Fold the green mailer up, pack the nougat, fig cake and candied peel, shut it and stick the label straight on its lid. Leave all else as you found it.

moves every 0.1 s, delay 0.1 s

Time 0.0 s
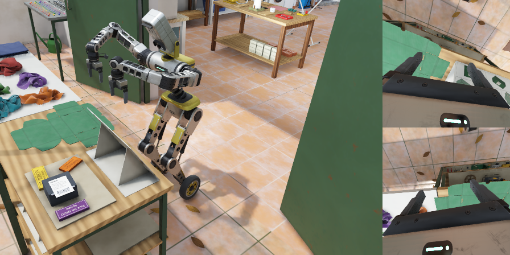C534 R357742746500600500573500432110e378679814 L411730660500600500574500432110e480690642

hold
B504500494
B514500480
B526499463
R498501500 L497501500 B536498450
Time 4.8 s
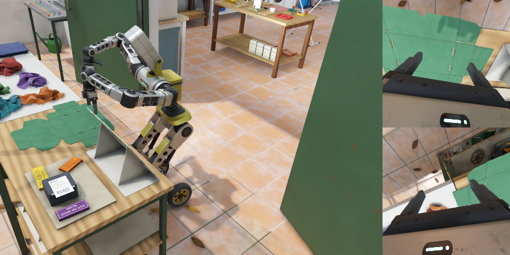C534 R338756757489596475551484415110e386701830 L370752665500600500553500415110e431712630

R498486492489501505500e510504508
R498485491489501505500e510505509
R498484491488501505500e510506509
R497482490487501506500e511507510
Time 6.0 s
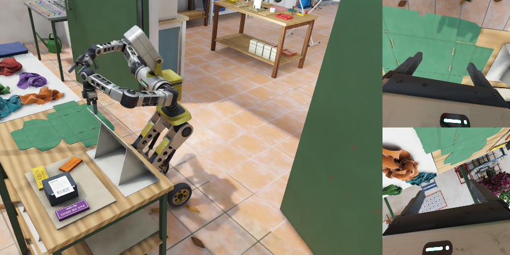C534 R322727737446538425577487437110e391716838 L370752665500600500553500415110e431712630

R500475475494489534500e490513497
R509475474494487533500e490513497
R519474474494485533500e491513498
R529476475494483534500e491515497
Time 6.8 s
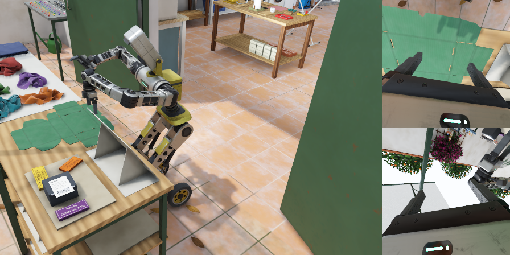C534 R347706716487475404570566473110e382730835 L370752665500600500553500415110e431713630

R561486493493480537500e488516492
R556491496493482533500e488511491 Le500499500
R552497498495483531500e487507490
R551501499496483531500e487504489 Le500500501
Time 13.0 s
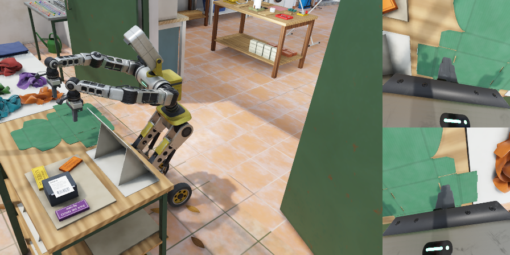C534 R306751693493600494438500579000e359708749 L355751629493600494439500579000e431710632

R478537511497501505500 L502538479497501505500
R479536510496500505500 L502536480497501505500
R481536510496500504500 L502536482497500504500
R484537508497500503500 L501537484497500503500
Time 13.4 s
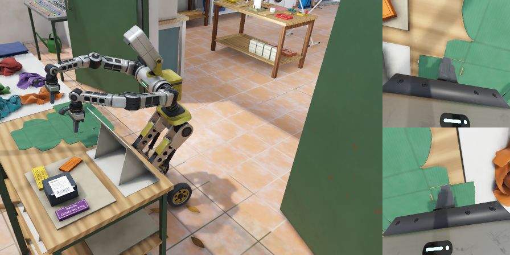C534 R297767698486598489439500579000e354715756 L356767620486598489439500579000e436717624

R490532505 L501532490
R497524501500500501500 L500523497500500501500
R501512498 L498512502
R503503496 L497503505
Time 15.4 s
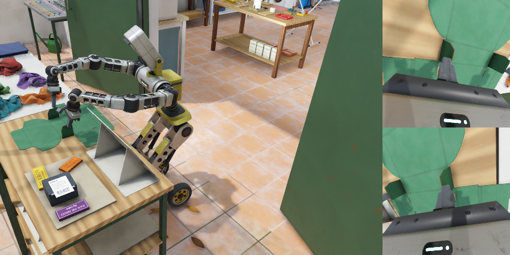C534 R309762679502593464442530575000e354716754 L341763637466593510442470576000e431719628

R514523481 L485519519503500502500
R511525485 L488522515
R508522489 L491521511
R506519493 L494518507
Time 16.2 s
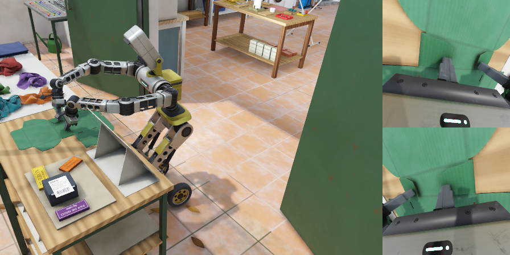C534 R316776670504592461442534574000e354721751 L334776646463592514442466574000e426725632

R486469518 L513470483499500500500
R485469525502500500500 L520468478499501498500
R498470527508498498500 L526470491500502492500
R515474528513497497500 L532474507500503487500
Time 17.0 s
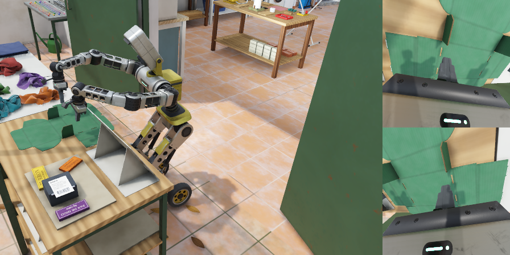C534 R320758695507598482440519578000e354707769 L359758644484598511440481578000e440713622

R519507548507500502500e504491545 L551507506496500493500
R519508548507500502500e506495543 L551507506496500493500
R519508548507500502500e507498541 L551507507496500493500e529494487
R519507546507499502500e508500539 L550508507496500493500e527495489
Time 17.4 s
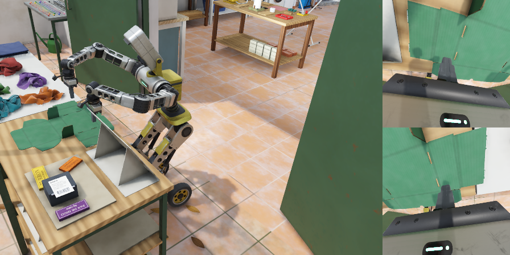C534 R329760716503600492439508579000e357705789 L382761646493600504439492579000e453711615

R516506538506499502500 L541506505497500495500e522497492
R511505528505500501500 L531505503498500496500
R506503515 L517503502499500497500
R502501505
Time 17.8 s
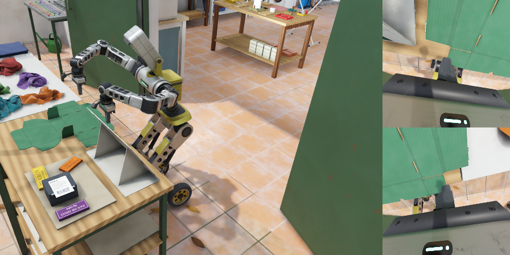C534 R335762731500600500439500579000e360705799 L398763648499600500439500579000e461710612

hold
hold
R500522500 L499522501
R499542501 L498542501
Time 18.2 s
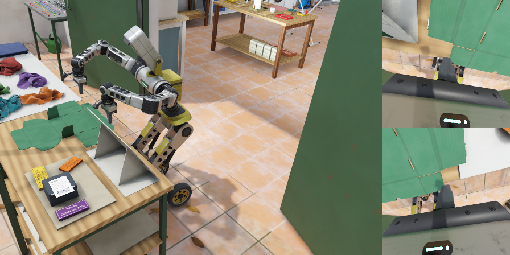C534 R335764731500600500439500579000e359707799 L398764649500600500439500579000e460712612

R498542501 L499542500
R500530500e497506498 L500529500
R502516497e498501497 L498515503
R503504495 L496505505
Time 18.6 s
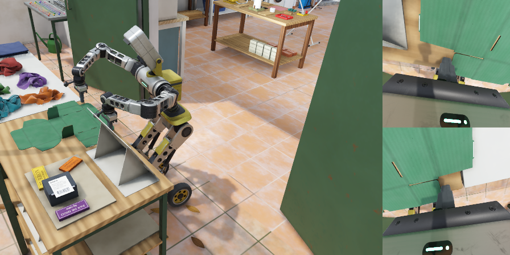C534 R335780732501600500439500579000e357711798 L398780649500600500439500579000e458718611

R503497496 L497498503
R501494498 L499495501
R501491498 L499491502
R502488498 L498488503
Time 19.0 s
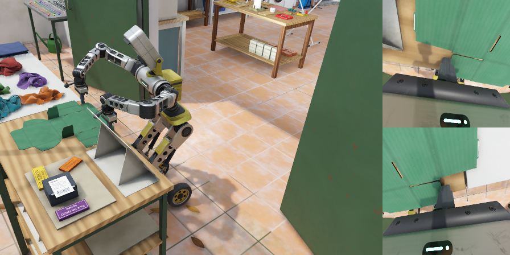C534 R335779730500600500439500579000e357710798 L397779650500600500439500579000e457717612

R503484496499500499500 L497484504501501501500
R504482494497500498500 L495482506502501502500
R507481491495500497500 L493481508504500504500
R509481489494500496500 L491480511506500505500
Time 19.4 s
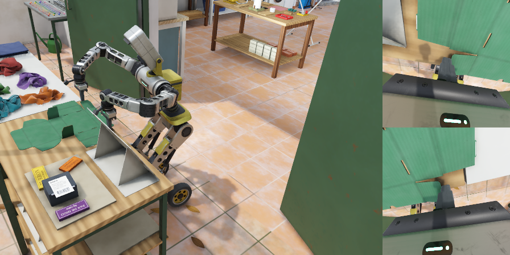C534 R336772729502600498439503579000e358708798 L396772651499600501439498579000e458714612

R512482485493500495500 L488481515508500506500
R514484482492499494500 L486484519508500506500
R517488478492499493500 L483488522508500506500
R518493476492500493500 L481492524508500506500
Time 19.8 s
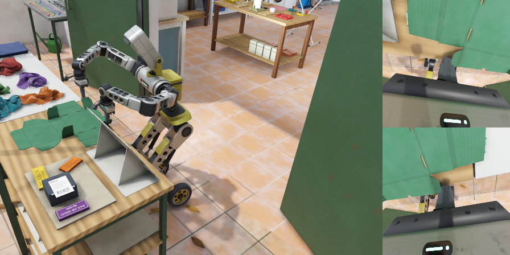C534 R341764722509599488440515578000e358707798 L391764658491599512440485578000e456714613

R520499475492500493500e498500493 L480497525509500507500e490501504
R520505474492500494500 L480503525509500506500
R519512475493500495500 L481509524507500505500
R517517477495500496500 L482514523505500504500
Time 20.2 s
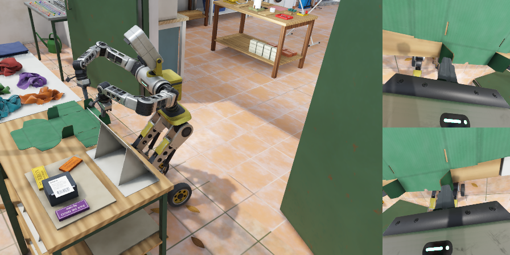C534 R350763711518595476442530576000e357708794 L382764669482595524442470575000e450716615

R514522481 L485519519
R512524485 L488522515
R509521489 L492520511500500501500
R506518493 L495518507
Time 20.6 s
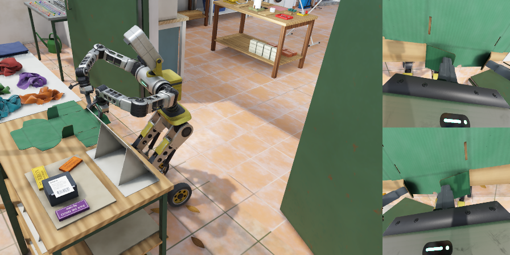C534 R356772703521594473443534575000e354711789 L376772677480594527443466575000e444720618

R504514496 L497514504
R502508498 L499508502
R498493503 L502492497
R493478508 L506479492
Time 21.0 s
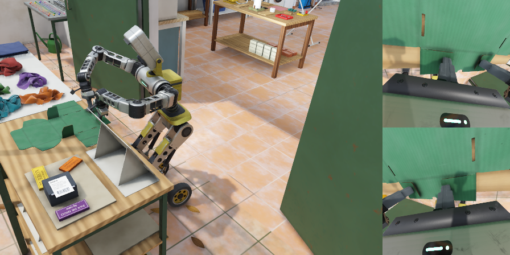C534 R357777702521594473443534575000e354712788 L375777678479594527443466575000e443721618

R487469517e507490516 L513470483
R482468522501500501500 L517468477498500499500
R484466516503501506500 L512465481493499499500
R490467507504502510500 L504466489489498499500
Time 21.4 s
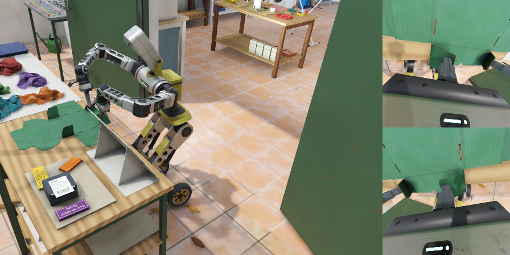C534 R351763709519595474442532575000e357707794 L381764670479595524442468575000e451714615

R496479501502501508500 L500479495492498499500
R499493500
L499500499499500499500
L500500500
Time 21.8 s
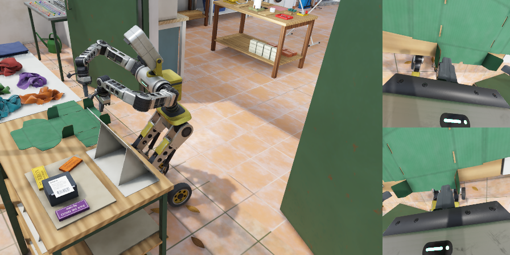C534 R349756710510597476441525577000e359704794 L381756668480597515441476577000e449710617

hold
hold
R480501487502501504510 L501501499494499504510
R461501475503501507516 L502501498488499507514
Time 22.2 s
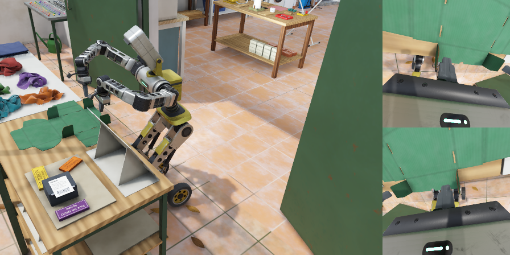C534 R348756710509597477441524577000e358703791 L381756668479597513441477577000e450709618

R455500471503500508500e495495460 L502501498486498507500
R455500471502500509507e497496459 L502501499486498507508
R454500471502500510500e499500458 L503501499486498507500
R454500471502501509508 L503502498486498507507e498485509
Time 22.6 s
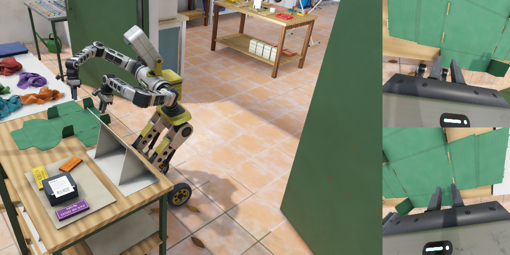C534 R328756697497598481439513578023e356702772 L382757668468595492441487579022e449703620

R455501471502501509500 L503503498486498507500
R456504472502500509503 L504506499487498507505
R462518475502500507500 L504516500488499506500
R470530480501500505500 L504525500490499505500
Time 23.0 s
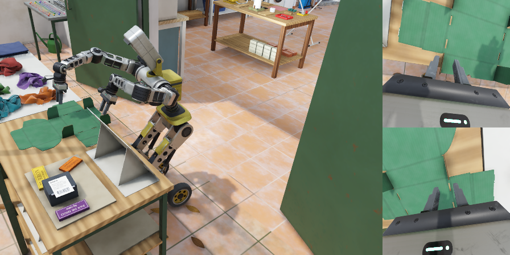C534 R309758685485598484438503579034e357709751 L384759667459587472439496579034e446699625

R480533487 L503528501494499503500
R489527492500500502500 L502524502
R495516496 L501514501
hold
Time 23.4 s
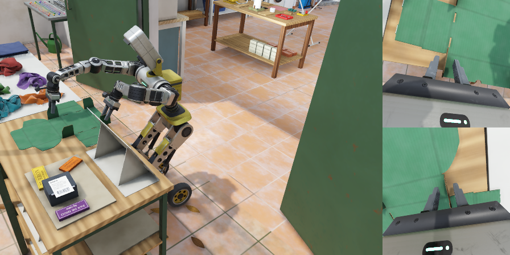C534 R302770680482597486438500578034e358718743 L385770668456583465438500579034e441702626

hold
L500499501500500500466
L500500500
L500500500
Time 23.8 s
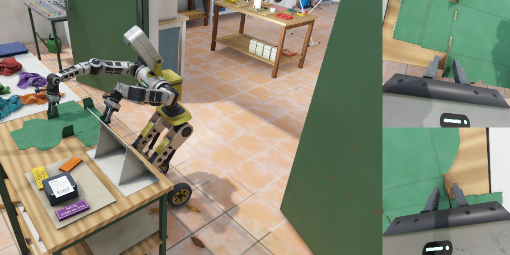C534 R302771679481597485438500579034e358718743 L385770668456583465438500579014e441702626

hold
L500500500501500499500
L498499498505500494500
L496497496509500488500
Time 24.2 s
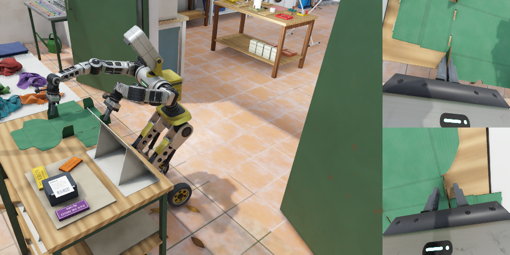C534 R302771679481597485438500579034e358718743 L385770668457584467439500579002e442703625

L495497496511500486500e505503494
L495497496511499486500e502504496
L495498496511499486500e499507497
L494499495512500485500
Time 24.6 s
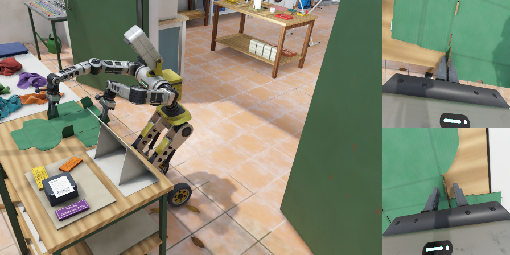C534 R302771679481597485438500579034e358717743 L383769666476595481438500579002e443705623

L494499495512500485500
L495499495511500485500
L495500496511500485500
L494501496511499485500
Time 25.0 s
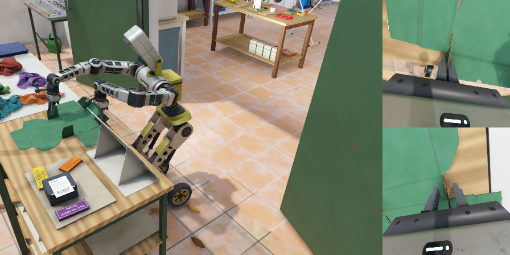C534 R302771679481597485438500579034e358717743 L380768664498600498439500579002e440710624

L494502496511499485500
L494502495511500485500
L494502495511500485500
L495503495511500486500
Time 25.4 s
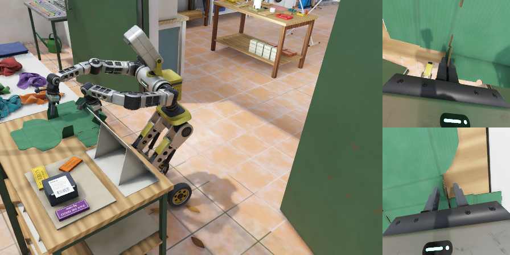C534 R302771679481597485438500579034e358717743 L377768662520597515439500579002e432716628

L495503496511500486500
L495504496511500485500
L495505497510500486500
L497505497509500487500e477506530
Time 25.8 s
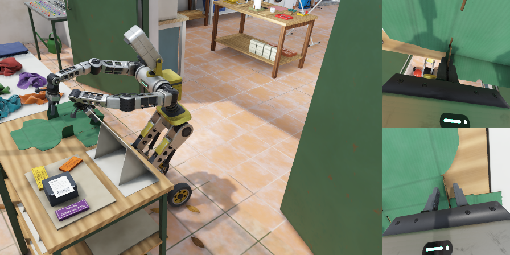C534 R302771679481597485438500579034e358717743 L375769660540586532438500579002e423723637

L497503498506500491500e484500527
L498501499
L500500499
R500500500500500500466 L500500499500500500532
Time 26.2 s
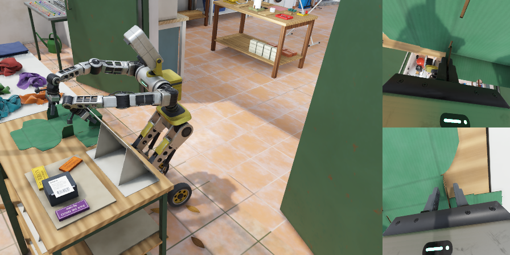C534 R302771679481597485438500579034e358717743 L374770659548579538438500579002e419723643

hold
hold
hold
hold
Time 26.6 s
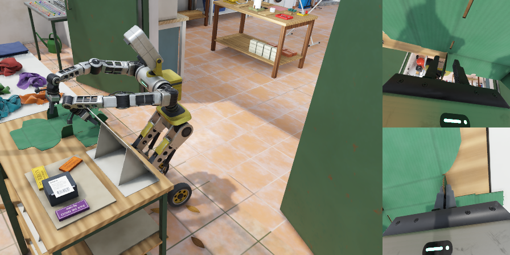C534 R302771679481597485438500579002e358717743 L374770659548579538438500579034e419723643

R500498501497500504500 L497498497498500503500
R502496502493501509500 L490496492494500508500
R503494504491501512500 L485493488491500511500
R505494504490500513500 L483493486489500512500
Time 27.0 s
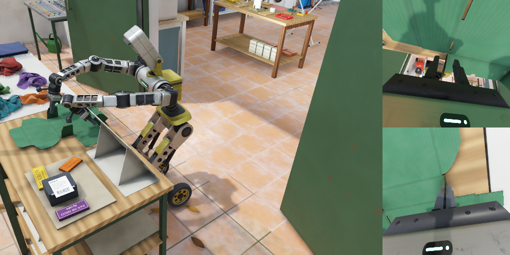C534 R302770680472594479439499579002e355712755 L371769657542585533438500579034e420720643

R506494504489499514500 L481494485489500514500
R506495504488499514500 L480495485489500514500
R506496505488499514500 L479496484489500514500
R507497505489500514500e499499527 L477498482489500514500
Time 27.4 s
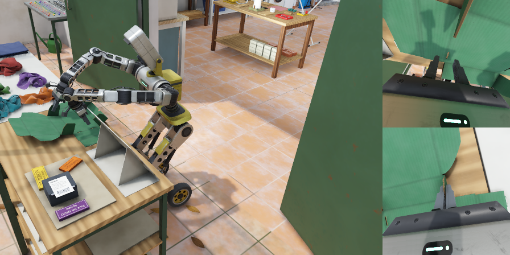C534 R305767682454581464439500579002e355706769 L362766650523596517438500579034e422714642

R508497505489500514500e496509526 L477500481489500514500e503490500
R507498505489500515500e495515525 L476502481490500514500
R506498505488500515500e496516522 L477502483490500513500
R506499505488500515500e496518519 L481502486492500510500
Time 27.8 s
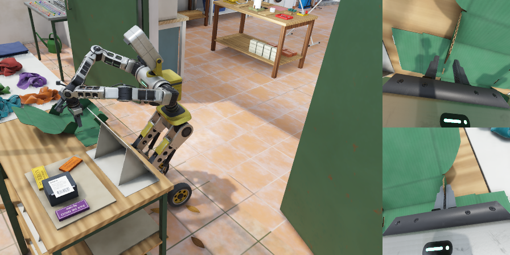C534 R308766685438563452439500579002e353710780 L352766642502600502438500579034e423711642

R505498504490500513500e497516515 L487501490494500507500
R502498502e498510507 L494500495497500504500
R500500500498500502500e499505502
L500500500
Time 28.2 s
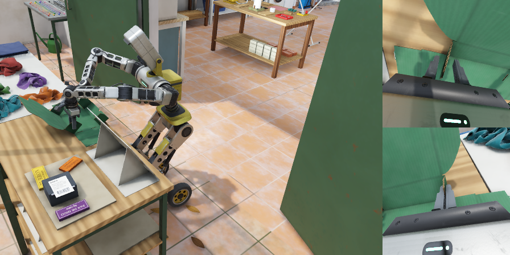C534 R310765686431548446438500579002e353715784 L347766638493600494439500579034e423710642

L500501500500500500466
hold
hold
hold
